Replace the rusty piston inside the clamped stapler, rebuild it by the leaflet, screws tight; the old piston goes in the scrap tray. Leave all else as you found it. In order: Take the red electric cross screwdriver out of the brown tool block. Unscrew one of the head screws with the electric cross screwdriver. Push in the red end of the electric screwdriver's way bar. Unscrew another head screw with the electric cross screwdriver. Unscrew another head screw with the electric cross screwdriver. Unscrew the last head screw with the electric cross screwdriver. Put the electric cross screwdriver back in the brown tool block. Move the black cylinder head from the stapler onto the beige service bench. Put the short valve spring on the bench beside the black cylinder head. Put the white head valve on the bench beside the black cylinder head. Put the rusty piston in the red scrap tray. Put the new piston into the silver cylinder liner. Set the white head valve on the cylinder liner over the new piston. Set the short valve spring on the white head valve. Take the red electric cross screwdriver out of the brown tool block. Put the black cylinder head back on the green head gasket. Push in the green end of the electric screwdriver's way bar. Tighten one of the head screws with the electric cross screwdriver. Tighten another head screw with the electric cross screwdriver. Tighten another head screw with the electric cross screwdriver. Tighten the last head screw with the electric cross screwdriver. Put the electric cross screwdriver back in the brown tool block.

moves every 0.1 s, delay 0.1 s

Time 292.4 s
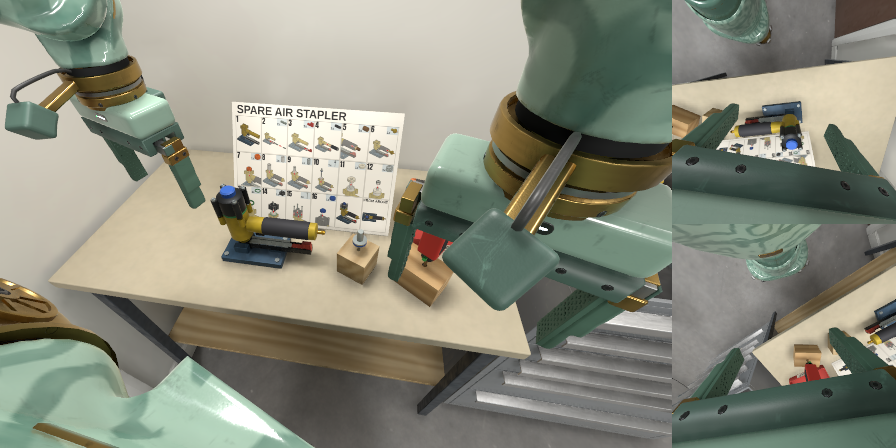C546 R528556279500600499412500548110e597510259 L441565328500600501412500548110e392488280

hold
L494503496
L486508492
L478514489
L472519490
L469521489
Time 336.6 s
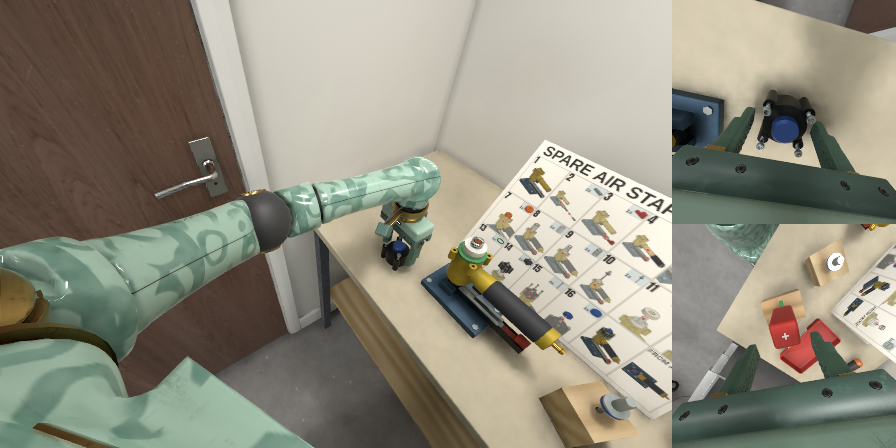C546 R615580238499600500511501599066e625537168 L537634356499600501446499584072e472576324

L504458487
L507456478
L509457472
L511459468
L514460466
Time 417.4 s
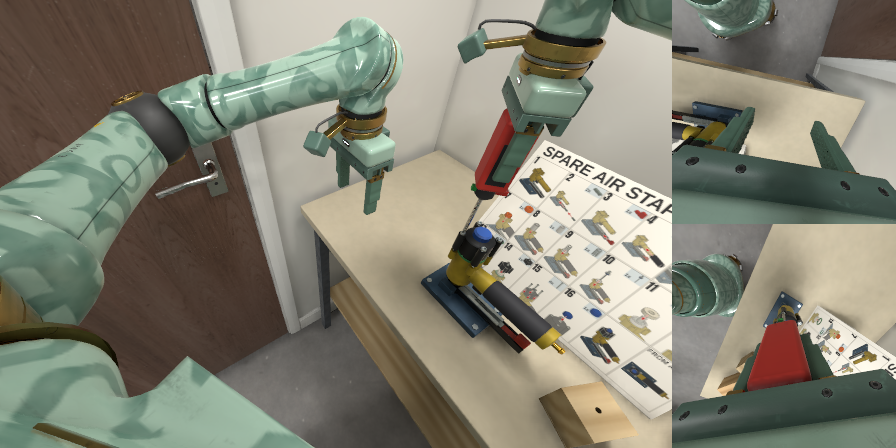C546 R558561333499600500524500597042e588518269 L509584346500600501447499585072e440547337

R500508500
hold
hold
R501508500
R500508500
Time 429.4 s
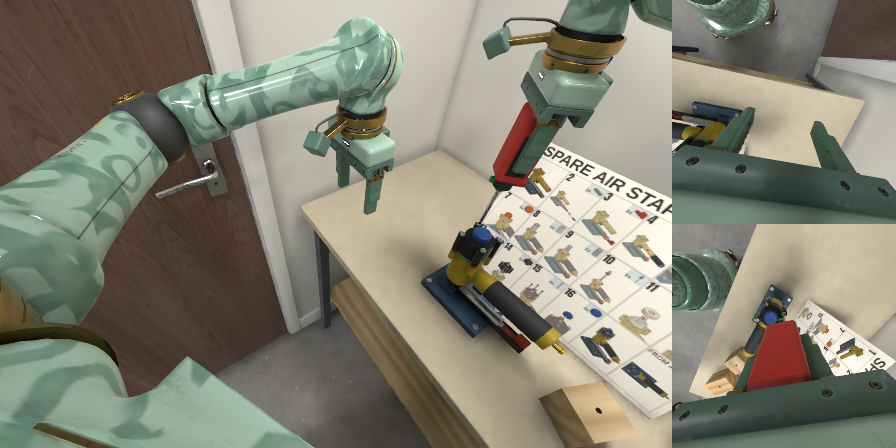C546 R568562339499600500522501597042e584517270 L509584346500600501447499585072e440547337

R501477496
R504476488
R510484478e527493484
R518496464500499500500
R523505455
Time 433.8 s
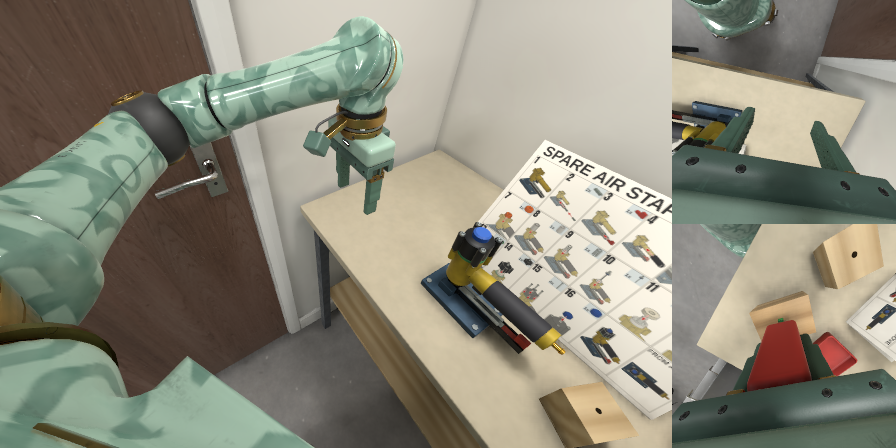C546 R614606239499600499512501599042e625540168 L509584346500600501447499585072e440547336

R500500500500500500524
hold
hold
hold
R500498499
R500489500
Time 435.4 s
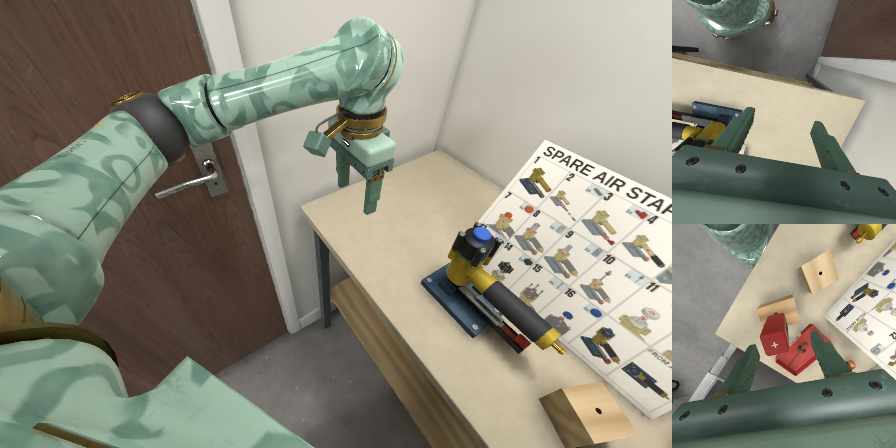C546 R611577245500600499512501599066e628535176 L509584346500600501447499585072e440547336

hold
hold
hold
R500500500
hold
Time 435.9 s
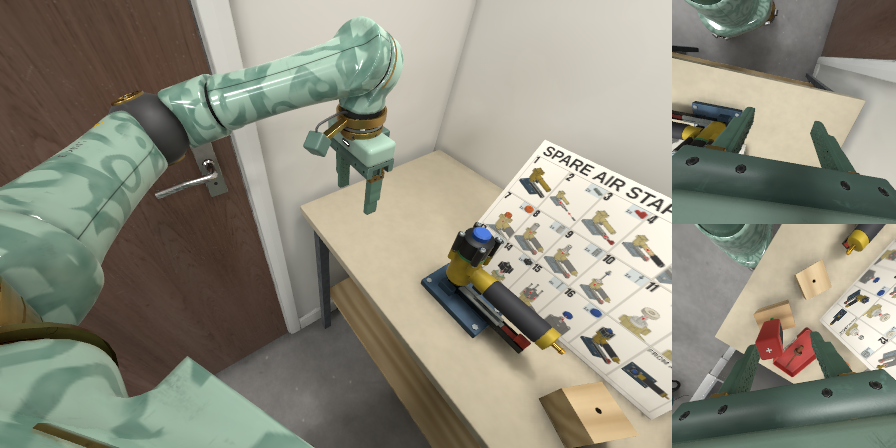C546 R608575248500600499512501599066e629534181 L509584346500600501447499585072e440547337

hold
hold
hold
hold
hold
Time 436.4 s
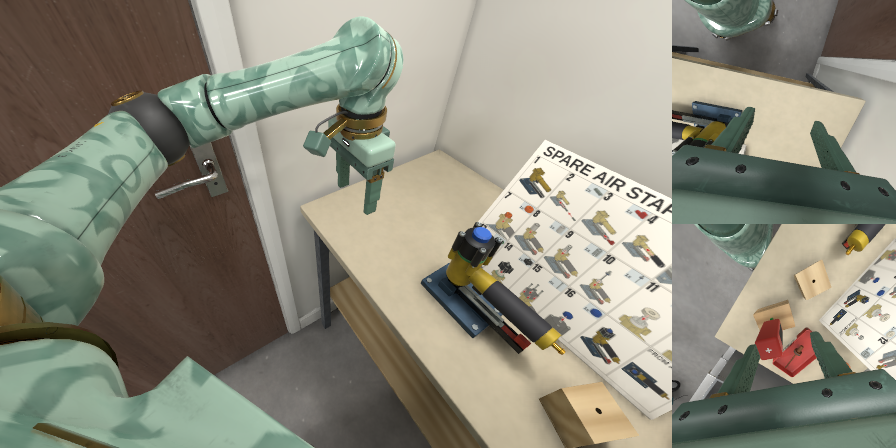C546 R608575248500600499512501599066e629534181 L509584346500600501447499585072e440547336

hold
hold
hold
hold
hold
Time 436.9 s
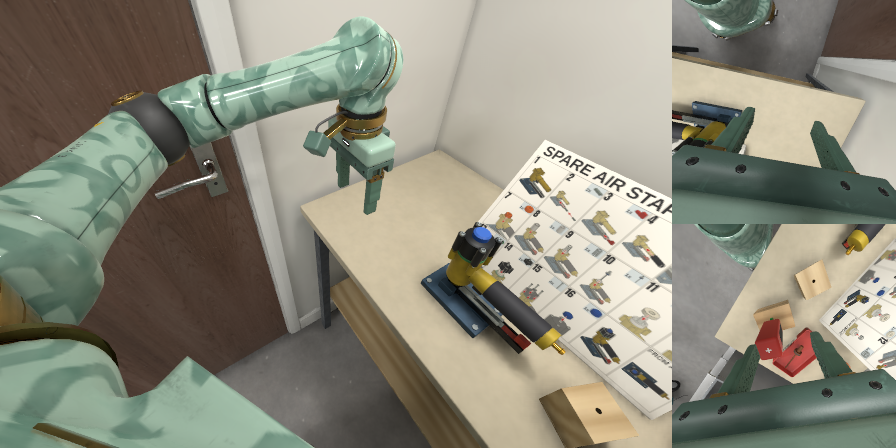C546 R608575248500600499512501599066e629534181 L509584346500600501447499585072e440547336

done
